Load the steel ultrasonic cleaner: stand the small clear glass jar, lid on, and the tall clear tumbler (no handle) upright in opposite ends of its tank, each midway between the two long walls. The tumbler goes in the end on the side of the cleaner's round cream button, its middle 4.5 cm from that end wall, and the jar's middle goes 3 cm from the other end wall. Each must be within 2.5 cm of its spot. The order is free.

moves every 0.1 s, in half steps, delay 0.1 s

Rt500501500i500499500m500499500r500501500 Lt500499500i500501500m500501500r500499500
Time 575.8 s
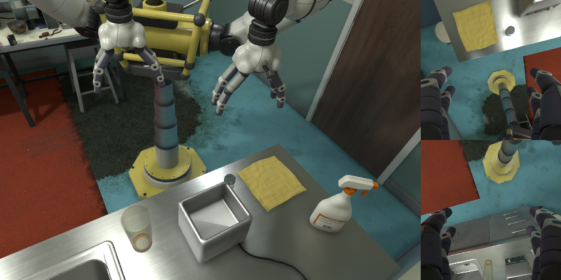C545 R434657476500600500596500527202t529383735i529616735m471616735r471384735e324563517 L545656455500600500404500473202t529617735i529383734m471383734r471617734e624574543

R500500487497498499500t500512500i500488500m500488500r500512500 L496508489500506500500t500488500i500512500m500512500r500488500
R502502468494496495500 L493520471500512500500t500488500i500512500m500512500r500488500
R506506439489494493500t500510499i500490499m500490499r500510499 L488536447500522500500t500490500i500511500m500511500r500489500
R507510416485492492500t500506499i500490499m500490499r500510499 L483550426497530499500t500494500i500511500m500511500r500489500
R509510403482490489500t500505500i500489500m500489500r500511500 L480560416497536499500t500495500i500511500m500511500r500489500
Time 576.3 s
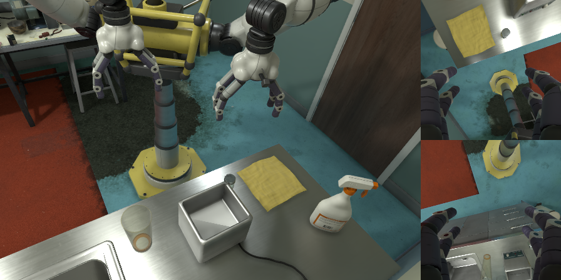C545 R435658464504600493595499532177t529398734i529600735m471600735r471400735e323566515 L543663445500600500401500487177t529602735i529399735m471399735r471601735e620575533

R510510398479490488500t500506500i500488500m500488500r500512500 L479562412496538501500t500495500i500511500m500511500r500489500
R508510397477488488500t500507500i500488500m500488500r500512500 L479564414496538501500t500493500i500511500m500511500r500489500
R509510396477488488500t500508500i500488500m500488500r500512500 L479566414494538502500t500492500i500511500m500511500r500489500
R511510396477490486500t500508500i500488500m500488500r500512500 L479568414494540500500t500492500i500511500m500511500r500489500
R511510394477490486500t500509500i500488500m500488500r500512500 L480572416494540500500t500492500i500511500m500511500r500489500
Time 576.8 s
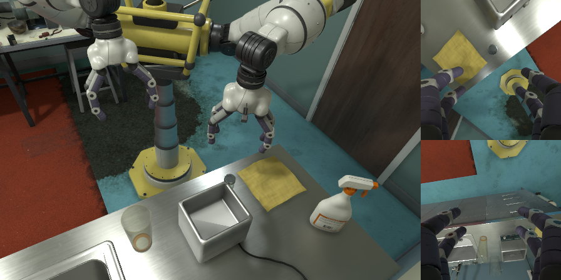C545 R438660437514597479591496542146t529410734i529581734m471581734r471419734e320574507 L537680423501600500403500523148t529591735i529417735m471417735r471583735e612580512

R509510396477490486500t500509500i500488500m500488500r500512500e480526483 L484570428492534500500t500491500i500512500m500512500r500489500e486538443
R509510396475490487500t500510500i500489500m500489500r500511500e480528483 L488566443492530502500t500491500i500512500m500512500r500488500
R510510398475490487500t500510500i500495500m500495500r500505500e479534481 L492556463492524502500t500490500i500512500m500512500r500488500
R509512395477488486500t500510500i500496500m500496500r500504500e480538477 L496544480494518502500t500490500i500512500m500512500r500488500
R509512395476488484500t500510500e481542474 L498526492t500490500i500512500m500512500r500488500
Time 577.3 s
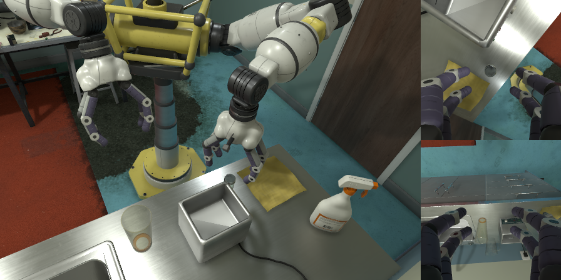C545 R441663409527590465585495552117t529426734i529568734m471568734r471432734e318583501 L534696410500600498412501548114t529575735i529436735m471436735r471564735e608588500

R511512394474490485500t500499500i500496500m500496500r500504500 L501508497496504501500t500491500i500512500m500512500r500488500
R512514398477490486500t500503500i500490500m500490500r500510500 Lt500489500i500512500m500512500r500488500
R514516397477490486500t500503500i500497500m500497500r500503500 Lt500489500i500512500m500512500r500488500
R516518397477490486500t500510499i500492499m500492499r500508499 Lt500488500i500512500m500512500r500488500
R516520398475490487500t500503500i500505500m500505500r500495500 Lt500488500i500512500m500512500r500487500
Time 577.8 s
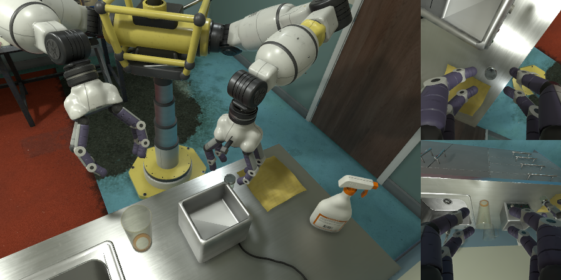C545 R445667381540579454578496562101t529434734i529560734m471560734r471440734e317597491 L534697409500600497413502549078t529558735i529454735m471454735r471546735e609589500

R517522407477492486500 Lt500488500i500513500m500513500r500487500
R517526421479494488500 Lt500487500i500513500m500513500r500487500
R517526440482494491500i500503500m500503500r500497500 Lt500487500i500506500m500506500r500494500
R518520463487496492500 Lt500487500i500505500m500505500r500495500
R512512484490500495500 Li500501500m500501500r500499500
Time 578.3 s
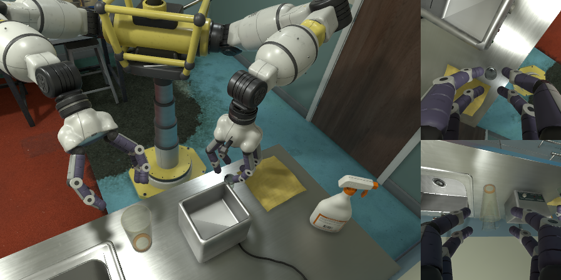C545 R449672362550569447573499568106t529434734i529566734m471566734r471434734e318610484 L534697409500600497413501549042t529537735i529469735m471469735r471531735e609589500

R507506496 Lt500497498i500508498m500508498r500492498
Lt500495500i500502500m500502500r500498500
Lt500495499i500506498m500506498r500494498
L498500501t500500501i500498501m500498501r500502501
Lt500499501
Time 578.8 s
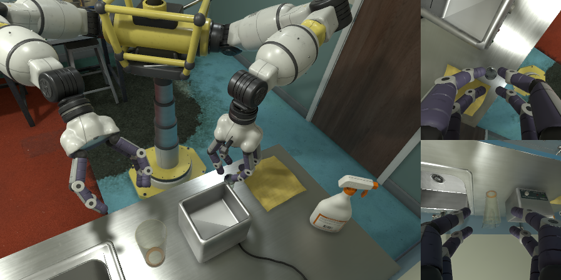C545 R450673362550567445574500568106t529434734i529566734m471566734r471434734e318610484 L534697410500600497413501549029t529529734i529475734m471475734r471525734e609589500

Lt500499500i500497501m500497501r500503501
R500494500 L500506500
R500474500500498500500e501490504 L499520498
R499446498e504480507 L501534497
R500416500 L501540496
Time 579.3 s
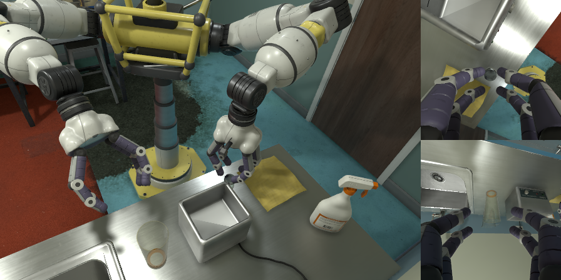C545 R450668361551567445573500568106t529434734i529566734m471566734r471434734e318608485 L534701409500600497413501549031t529528734i529472735m471472735r471528735e609590499

R501398502 L499538496
R500388500 L499532498
R506388494500498500500 L499526498
R521402481 L499518498
R539428463 L499512498
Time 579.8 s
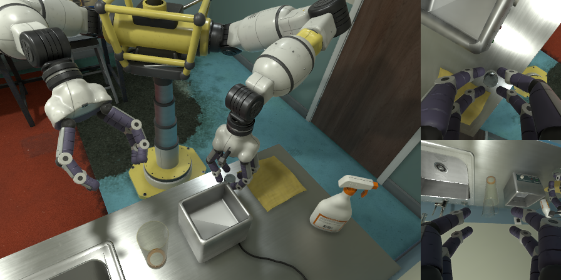C545 R451640360551567446572500569106t529434734i529566734m471566734r471434734e325601486 L534708409500600497413501549031t529528734i529472735m471472735r471528735e608592497

R556480445500500500500 L500506500
R564530436
R552578446
R537600459495502497500
R526608469
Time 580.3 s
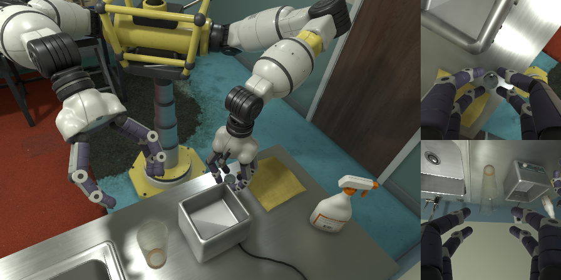C545 R465648348552568448571499570106t529434734i529566734m471566734r471434734e344610479 L534709408500600497413501549031t529528734i529472735m471472735r471528735e608592497

R523606474
R524602476
R523596478
R519588479
R515574483
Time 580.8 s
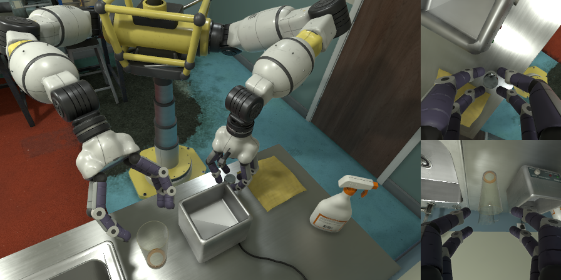C545 R470673341552567447572499570106t529434734i529566734m471566734r471434734e348622474 L534709409500600497413501549031t529528734i529472735m471472735r471528735e608592497

R514566485498500501500
R513560488
R511548488
R508536491
R505524494
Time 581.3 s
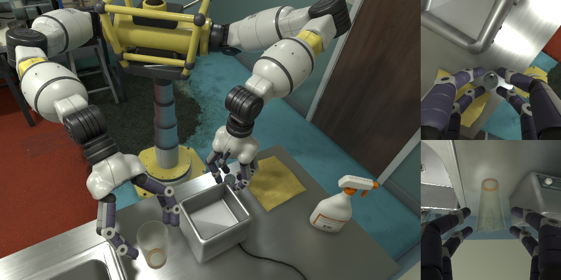C545 R473687338552567447571500570106t529434734i529566734m471566734r471434734e352630471 L534709408500600497413501549031t529528734i529472735m471472735r471528735e608592497

R503516497 L500500500
hold
R502504499
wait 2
Lt500496502i500503501m500503501r500497501
hold
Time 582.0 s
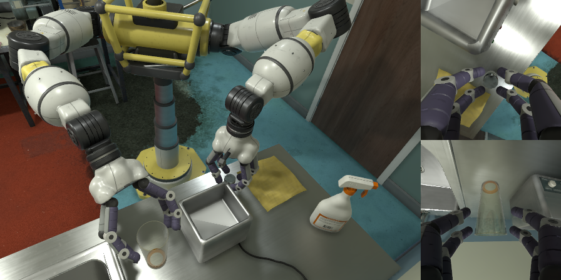C545 R474689338552567447572500570106t529434734i529566734m471566734r471434734e352631471 L534709408500600497413501549030t529528734i529472735m471472735r471528735e608592497

Lt500494501i500503501m500503501r500497501
Lt500493499i500505500m500505500r500495500
Li500505499m500505499r500495499
Li500506499m500506499r500494499
Li500506499r500494499
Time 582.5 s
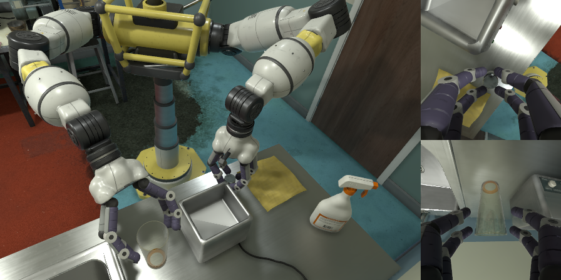C545 R474689338552567447572500570106t529434734i529566734m471566734r471434734e352631471 L534709408500600497413501549015t529519735i529478735m471478735r471522735e608592497

Li500506499r500494499
Li500506499r500494499
Li500506499m500501500r500494499
Li500506499r500494499
Li500507498r500493498
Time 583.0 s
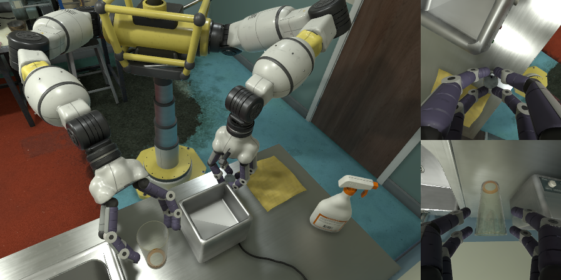C545 R474689338552567447572500570106t529434734i529566734m471566734r471434734e352631471 L534709408500600497413501549006t529518735i529487734m471482735r471513734e608592497

Li500508497r500492497
Rt500508500i500492500m500492500r500508500 L500494500
Rt500512500i500488500m500488500r500512500 L500476500
Rt500512500i500488500m500488500r500512500 L500452500500504500500i500503499r500497499
Rt500512500i500488500m500488500r500512500 L499426498500512500500i500502499
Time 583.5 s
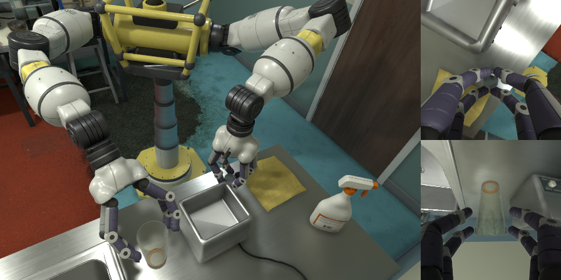C545 R474689338552567447572500570088t529444734i529557734m471557734r471443734e352631471 L534706408500600497413501549003t529518735i529490733m471482735r471511734e608591498

Rt500512500i500488500m500488500r500512500 L498410494500518500500
Rt500511500i500488500m500488500r500512500 L498400488496520501500e503484518
Rt500499500i500499500m500498500r500502500e503488503 L497398482495520504500
Rt500500499i500497499m500492498r500508498 L495402472495520504500
Rt500505498i500491497m500485496r500514496 L491410459494522502500
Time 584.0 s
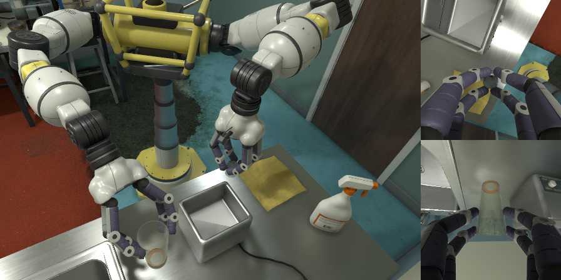C545 R474689338552567447572500570065t529455735i529545735m471550735r471450735e353630472 L533682406496600493422501563004t529518735i529489734m471482735r471511734e609587503

Rt500509498i500488497m500483496r500518496 L485424440496522501500
Rt500507498i500490497r500517496 L484438423496520499500
L480462410497520499500
R500494500r500517496 L478480398497520499500
R500478500 L478496398497520497500e430522430
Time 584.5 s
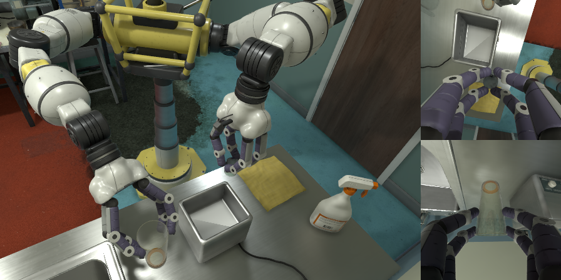C545 R474689338552567447572500570059t529458733i529542733m471548734r471451734e353630472 L529665388493599492436502577004t529518735i529489734m471482735r471511734e596586492

R499458498 L478502404495518497500e441538431
R500438500 L482508422495516497500e463560436
R501428502 L486512435495512497500e483582438
R501422502 L492520454495508497500e496572455
R502408499 L497524471e502552472
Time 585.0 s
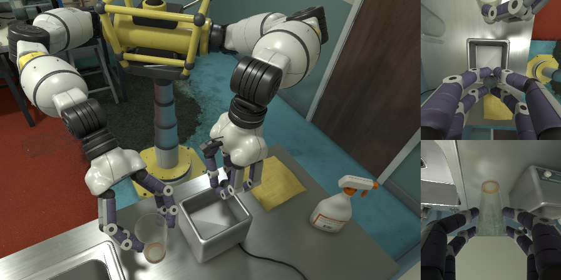C545 R474676338552567447572500570059t529458733i529542733m471548734r471451734e355623473 L525666367493600493448502585004t529518735i529489734m471482735r471511734e585602475

R498404501 L499518490e505524488
R500406500m500483496 L499508498e508510498
R502418499i500491498
R502434499
R500450500
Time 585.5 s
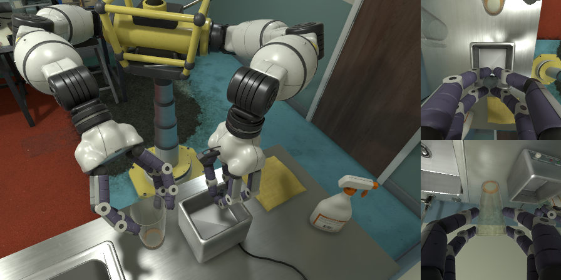C545 R474652338552567447571500570059t529458733i529542733m471548734r471451734e361615476 L525669364494599492449504586004t529518735i529489734m471482735r471511734e586605473

R500468500
R500482500
hold
hold
R499500498
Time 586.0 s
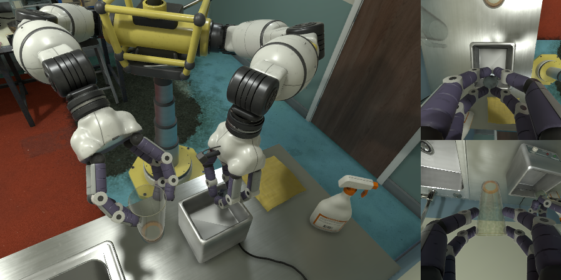C545 R474646338552567447572500570059t529458733i529542733m471548734r471451734e363613476 L524669364494599491449504586004t529518735i529489734m471482735r471511734e586605473

hold
hold
L500514500502500499500
L500532500
L500554500503500497500
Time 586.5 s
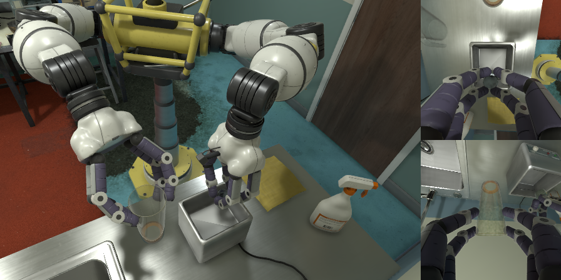C545 R474646338552567447572500570059t529458733i529542733m471548734r471451734e363614476 L524672364494600492449504586004t529518735i529489734m471482735r471511734e586606473

L502566499505500496500
L499566498505500496500
L499560498e500526487
L500550500501500497500e503524491
L501546502503498497500e501524491
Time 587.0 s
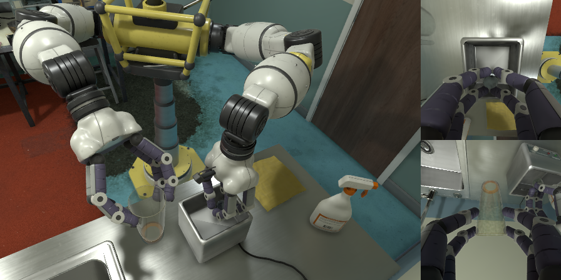C545 R474646338552567447572500570059t529458733i529542733m471548734r471451734e363614476 L525688364497600496449502586004t529518735i529489734m471482735r471511734e585612470

L497536499e498516492
L497530499
L500522500
L503514501
L501506502
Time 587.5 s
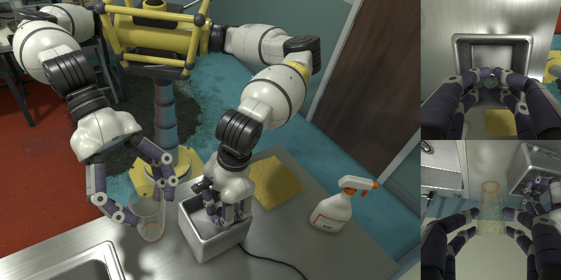C545 R474646338552567447572500570059t529458733i529542733m471548734r471451734e363614476 L525695364498600497448502586004t529518735i529489734m471482735r471511734e585615469

L500502500
hold
hold
Lt500502500i500497500m500497500r500503500
hold
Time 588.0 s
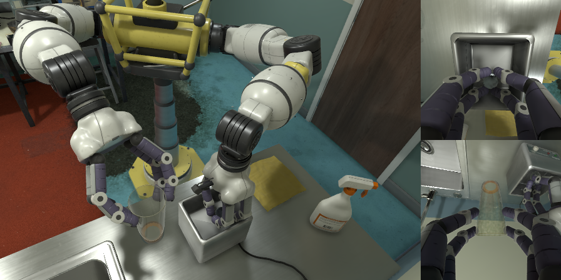C545 R474646338552567447572500570059t529458733i529542733m471548734r471451734e363614476 L525696364498600497448502586005t529519735i529488734m471482735r471512734e586615469

Li500497500r500503500
Li500497500m500496500r500503500
Li500497499m500495500r500503499
Li500497500r500503500
Li500496500m500494502r500504500
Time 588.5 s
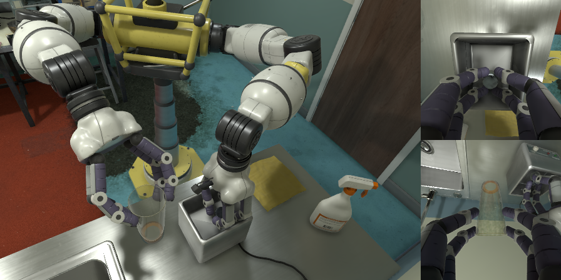C545 R474646338552567447572500570059t529458733i529542733m471548734r471451734e363614476 L524696365498600497448502585011t529520735i529483733m471481733r471516733e586615469

Lr500505501
Li500499500r500506501
Lr500507502
Li500500501r500508503
Li500500501m500495501
L500496500
L500480500
L501458502501502502500r500500499
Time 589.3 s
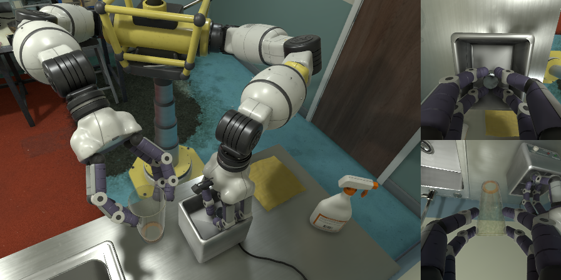C545 R474646338552567447572500570059t529458733i529542733m471548734r471451734e363614476 L525695364498600497448502585013t529520735i529481734m471480734r471521735e586614469

L501428502497502503500
R503498503 L503412503495500504500i500499500r500497499e507472515
R521500512 L513402507493500504500r500500501
R541500525 L528410514495500504500r500501501
R569500541 L554430525497500503500i500499500
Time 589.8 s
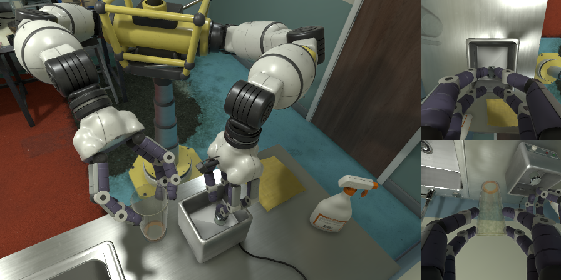C545 R478646340552567447571500570059t529458733i529542733m471548734r471451734e364613477 L527673366495600492449504586014t529520735i529480734m471476735r471520735e589606474

R588500552 L575452533499500503500e561490542
R600502559 L590472541
R600504557 L595482542e565486555
R588502552 L593486542e560484557
R571504547 L587484542e558496551
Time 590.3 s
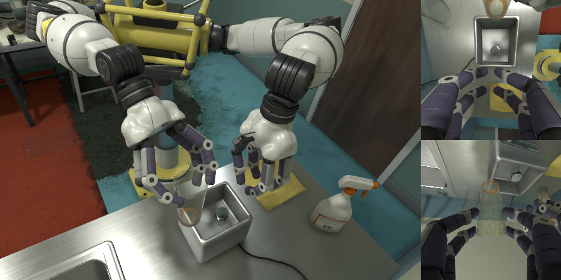C545 R502647354552567446572500570059t529458733i529542733m471548734r471451734e374608480 L549664376493599490449505586015t529520735i529480734m471476735r471520735e606602487

R552508532 L581488538
R531512518 L568492529
R513510507 L548494519
L529496514
R501500502 L515498508
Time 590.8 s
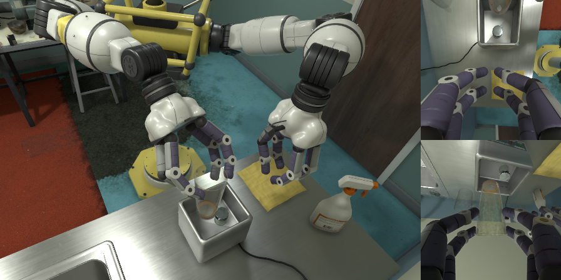C545 R510649358552567446572500570059t529458733i529542733m471548734r471451734e378607481 L565662383493599491449504586015t529520735i529480734m471476735r471520735e616603496

hold
hold
hold
R498516501 Lt500506500i500494501m500497500r500506500
R498536501 Lt500518500i500482501m500485500r500518500
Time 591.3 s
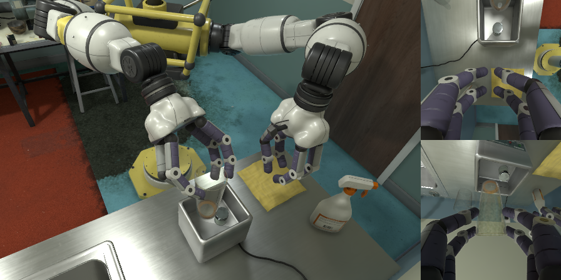C545 R510649359552567447572500570059t529458733i529542733m471548734r471451734e378607481 L566662383494599491449504586018t529522735i529478734m471476735r471521735e616603496

R499558498 L500500500t500519500i500481500m500484500r500519500
R499566498
R500566500i500492498
R498558501
R498550501
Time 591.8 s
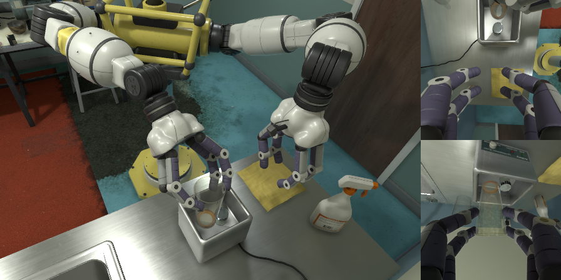C545 R510666359552567447572500570059t529458733i529542733m471548734r471451734e375612478 L566662383494599491449504586055t529541735i529460734m471460735r471540735e616603496

R500542500
R499536503
R501530502
R500520500
R500514500
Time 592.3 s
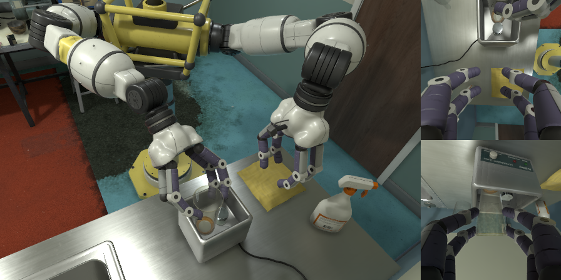C545 R510674359552567447572500570059t529458733i529542733m471548734r471451734e374615477 L566662383494599491449504586055t529541735i529460734m471460735r471540735e616603496

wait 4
Rt500503499i500496499m500492498r500509498
Rt501500500i500499500m500499500r500501500
Rt500498500i500502500m500502500r500498500
Rt500496500i500504500m500504500r500496500
Rt499488500i500513500m500510500r500490500
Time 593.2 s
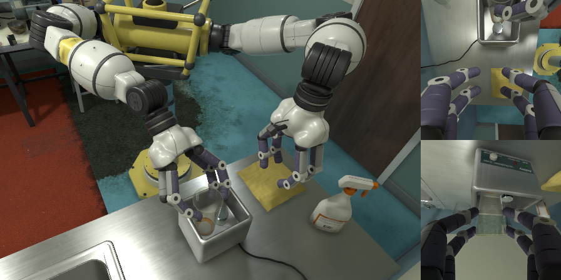C545 R510675359552567447572500570062t530456733i529543733m471550734r471449734e374615477 L566662383494599491449504586055t529541735i529460734m471460735r471540735e616603496

Rt500485501i500516501m500513500r500487500
Rm500507500r500494500
Ri500506501m500501500
hold
Rm500499500
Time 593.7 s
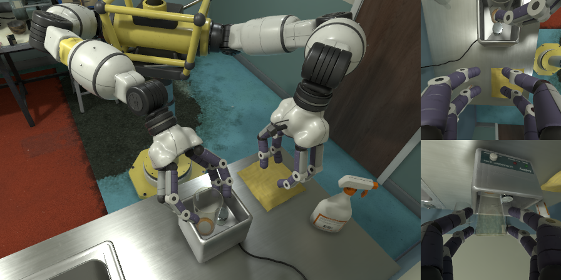C545 R510675359552567447572500570094t530441734i529560734m471560734r471439734e374615477 L566662383494599491449504586055t529541735i529460734m471460735r471540735e616603496

R495492506
R486476515
R471452528
R458432540
R450418549
R449414552
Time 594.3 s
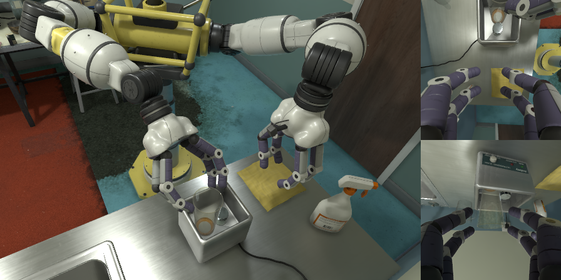C545 R503664365552566446572501569094t530440734i529560734m471560734r471439734e362603481 L566662383494599491449504586055t529541735i529460734m471460735r471540735e616603496

R454422548
R459428542
R468444533
R478460524
R487478512
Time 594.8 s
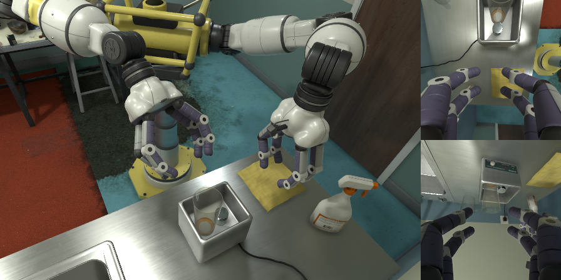C545 R493646376552566446572501569094t530440734i529560734m471560734r471439734e350592487 L565662383494599491449504586055t529541735i529460734m471460735r471540735e616603496

hold
hold
hold
R500500500
hold
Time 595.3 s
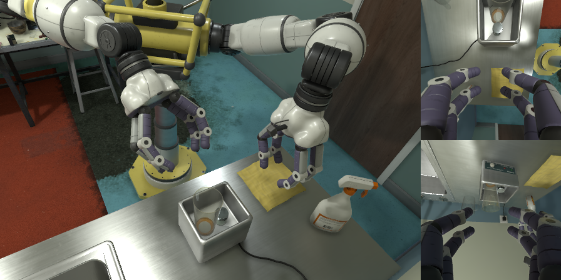C545 R492645377552567447572500570094t530440734i529560734m471560734r471439734e349592487 L566662383494599491449504586055t529541735i529460734m471460735r471540735e616603496

hold
hold
hold
hold
hold
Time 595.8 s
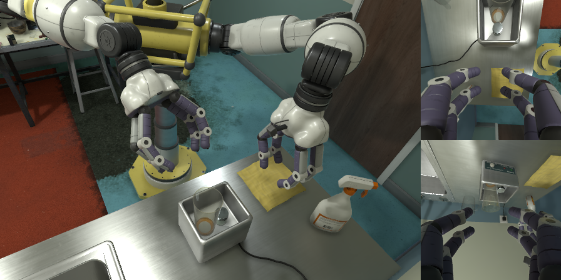C545 R492645377552567447572500570094t530440734i529560734m471560734r471439734e349592487 L565662383494599491449504586055t529541735i529460734m471460735r471540735e616603496

hold
hold
hold
hold
hold
